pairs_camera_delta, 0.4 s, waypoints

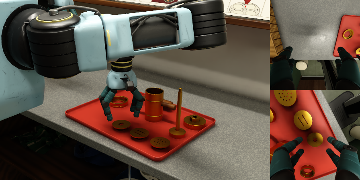R -40 64 1005, -2 92 38, -95 10 -29, 63, tips 19 -39 131, 19 40 131, -19 40 131, -19 -40 131. L -255 -212 1204, -2 93 38, 79 25 -57, 112, tips 19 66 131, 19 -66 131, -19 -66 131, -19 66 131. Camera 502, 2 -92 -38

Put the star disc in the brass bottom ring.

R: position x=-1 y=+19 z=+6 grip=-10 thumb thumb_x=+0 thumb_y=+6 thumb_z=+0 index index_x=+0 index_y=-6 index_z=+0 middle middle_x=+0 middle_y=-6 middle_z=+0 ring ring_x=+0 ring_y=+6 ring_z=+0 | L: position x=+0 y=+0 z=+0 rotation rx=+0.0 ry=+0.0 rz=-0.1
